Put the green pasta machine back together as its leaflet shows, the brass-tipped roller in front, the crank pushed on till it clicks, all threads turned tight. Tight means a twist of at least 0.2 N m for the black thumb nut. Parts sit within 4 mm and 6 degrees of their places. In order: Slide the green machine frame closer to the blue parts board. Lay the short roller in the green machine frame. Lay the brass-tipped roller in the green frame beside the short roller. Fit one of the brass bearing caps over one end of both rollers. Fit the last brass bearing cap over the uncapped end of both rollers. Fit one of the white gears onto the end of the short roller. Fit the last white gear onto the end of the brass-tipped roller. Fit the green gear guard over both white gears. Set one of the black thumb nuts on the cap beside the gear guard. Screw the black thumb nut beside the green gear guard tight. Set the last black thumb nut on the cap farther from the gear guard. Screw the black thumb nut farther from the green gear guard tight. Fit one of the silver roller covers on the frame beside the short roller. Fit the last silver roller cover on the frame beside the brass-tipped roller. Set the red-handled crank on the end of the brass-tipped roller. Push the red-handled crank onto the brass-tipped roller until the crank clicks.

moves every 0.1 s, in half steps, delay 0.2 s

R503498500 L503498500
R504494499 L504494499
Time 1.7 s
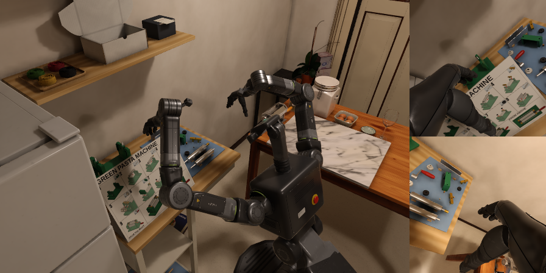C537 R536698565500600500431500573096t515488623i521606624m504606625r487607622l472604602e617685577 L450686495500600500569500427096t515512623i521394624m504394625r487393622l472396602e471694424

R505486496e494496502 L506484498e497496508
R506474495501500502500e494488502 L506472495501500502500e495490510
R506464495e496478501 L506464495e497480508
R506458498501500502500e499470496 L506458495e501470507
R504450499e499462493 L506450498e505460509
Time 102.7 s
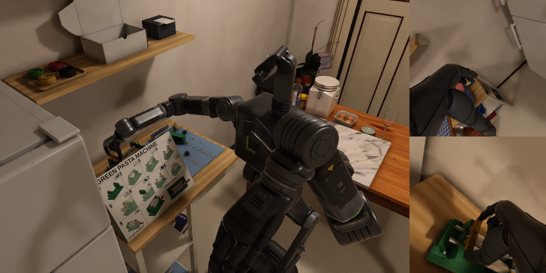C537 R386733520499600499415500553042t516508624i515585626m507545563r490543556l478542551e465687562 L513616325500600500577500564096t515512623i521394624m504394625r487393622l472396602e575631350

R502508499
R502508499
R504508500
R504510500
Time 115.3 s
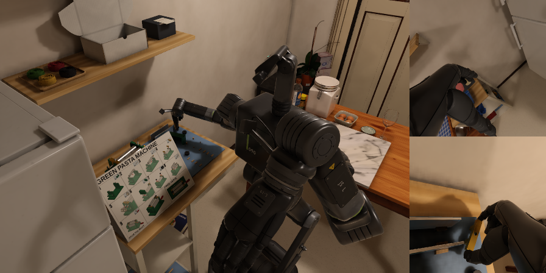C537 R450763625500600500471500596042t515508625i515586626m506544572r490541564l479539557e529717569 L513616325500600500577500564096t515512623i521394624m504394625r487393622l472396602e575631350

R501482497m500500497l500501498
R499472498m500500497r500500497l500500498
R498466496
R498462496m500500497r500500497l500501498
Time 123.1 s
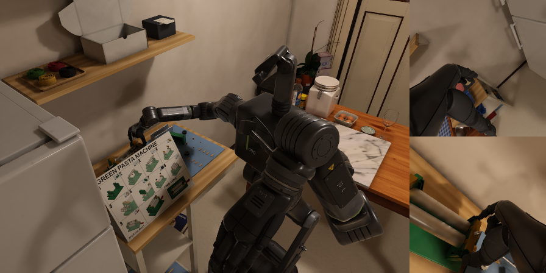C537 R407739554499600500415499553054t515499624i515595625m506543571r490541560l478540555e499705575 L513616325500600500577500564096t515512623i521394624m504394625r487393622l472396602e575631350

R520464519500484500500m500500501r500500502l500500502
R532472533500472500500m500500501r500500501l500500501
R540496544500462500500
R540514548500460500500
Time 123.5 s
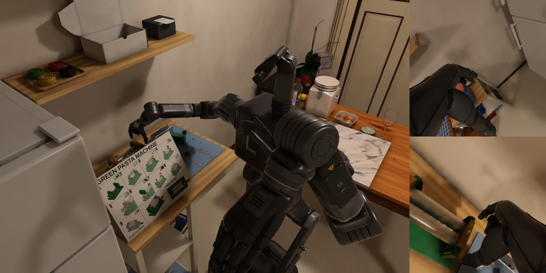C537 R409734556500600500412500547055t515499624i515594625m506544574r490540565l479539559e501704576 L513616325500600500577500564096t515512623i521394624m504394625r487393622l472396602e575631350

R540530547500458500500
R539536545500458500500t500501500i500499500
R538542543500458500500t500507500i500493500
R538546543500460500500t500511500i500489500
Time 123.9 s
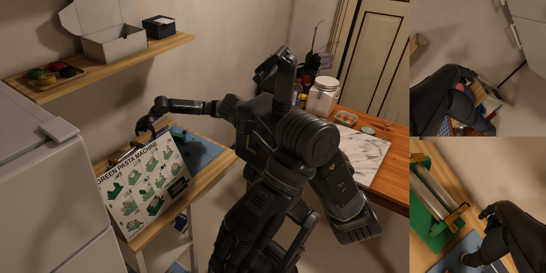C537 R417738566500600500402500520055t515499624i515594625m506544574r490540566l479539559e515705578 L513616325500600500577500564096t515512623i521394624m504394625r487393622l472396602e575631350

R532550537500464500500t500511500i500489500
R528554530502468499500t500511500i500489500
R518550520502478499500t500510500i500489500
R510540510500488500500t500509500i500488500
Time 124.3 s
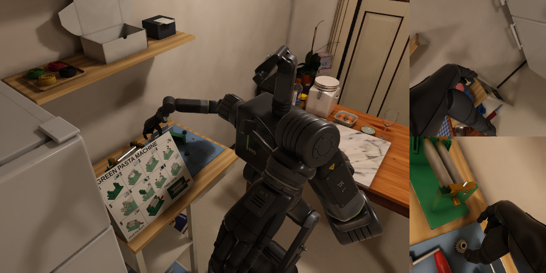C537 R424747574500600500400500494038t515510625i515582626m506544574r490540566l479539559e525704580 L513616325500600500577500564096t515512623i521394624m504394625r487393622l472396602e575631350

R504524503t500509500i500495500
Rt500499500i500498500
Rt501506499i501491498m500500499r500500499l500500499
Rt500503500i500497500m500499500r500500501l500500501
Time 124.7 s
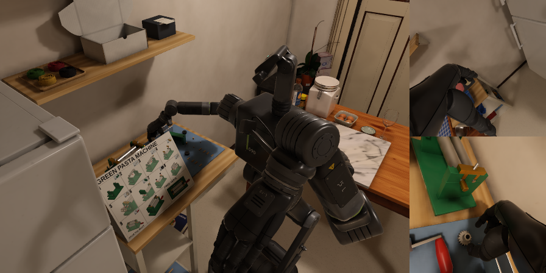C537 R426755577500600500401500486021t515522625i515572626m506544574r490540566l479539559e527705579 L513616325500600500577500564096t515512623i521394624m504394625r487393622l472396602e575631350

Rt500507499i500494499m500500499r499500500l501500500
R502504499t500501500i499503500m500500501r500500501l500500501
R500516500i499502500
R499528498
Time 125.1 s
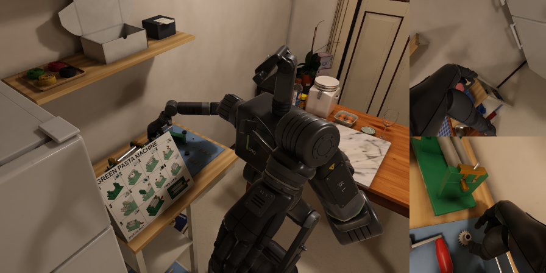C537 R426755577500600500401500486014t515526624i516566625m506543573r490540566l479539560e527705579 L513616325500600500577500564096t515512623i521394624m504394625r487393622l472396602e575631350

R499532498
R499530498
R499522498
R501514497
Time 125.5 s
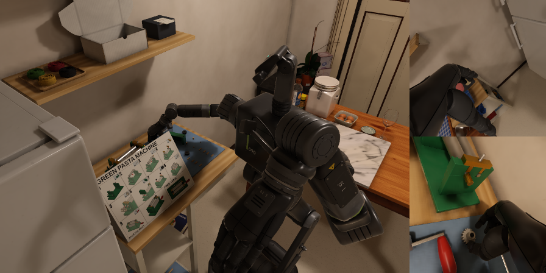C537 R426761577500600500401500486016t515525624i515569625m506543574r490540566l478539560e527707578 L513616325500600500577500564096t515512623i521394624m504394625r487393622l472396602e575631350

hold
hold
R499498498
Rt500504500i500496500
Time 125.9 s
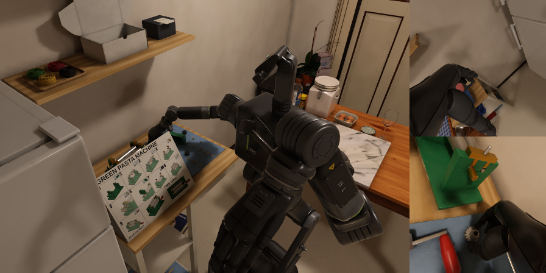C537 R426764577500600500401500486016t515525624i515569625m506543574r490540566l478539560e527708577 L513616325500600500577500564096t515512623i521394624m504394625r487393622l472396602e575631350

hold
Rt500504500i500496500
Rt500504500i500496500
Rt500504500i501496500
Ri501495500
Rt500504500i501495500
